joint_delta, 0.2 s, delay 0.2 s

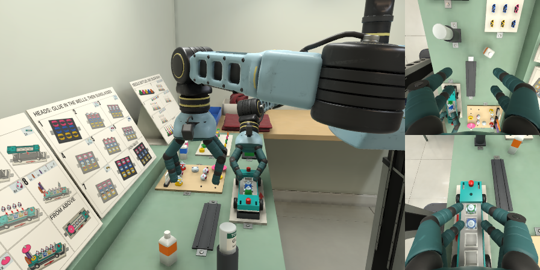R joints 52 49 -75 126 -105 55 -112, 348 0 90, 0 63 -77, 100 1 1, 29, tips 19 -23 131, 19 23 130, -19 23 131, -19 -23 131. L joints 101 61 -96 109 -84 92 48, 453 258 202, 0 0 -100, 100 2 0, 69, tips 19 43 131, 19 -43 131, -19 -43 131, -19 43 131. Torso joints 673. Base. Camera 345 814 450, 16 -95 -28, -99 -16 -1

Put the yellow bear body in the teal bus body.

R490523529526394483694504t500498500i500502500m500502500r500498500 L500500500500500500500501i500500500m500500500r500500500 B500500500
